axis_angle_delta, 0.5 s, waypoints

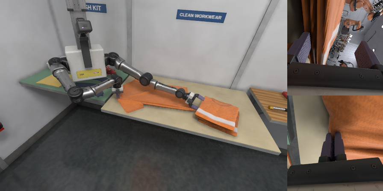R 315 188 832, 1 2 -100, 24 97 2, 4. L 718 750 884, 80 56 -22, 18 13 98, 94. Base. Camera 1318 -72 1555, -73 38 -57, 43 90 5

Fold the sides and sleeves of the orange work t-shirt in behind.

right position: -1.0 -1.2 -0.1; rotation: -0.82 0.55 0.16 0.8; gripper: 0.0
left position: -0.1 0.1 0.0; rotation: 0.78 -0.50 0.38 0.8; gripper: 9.4
base: 0.0 0.0 0.0
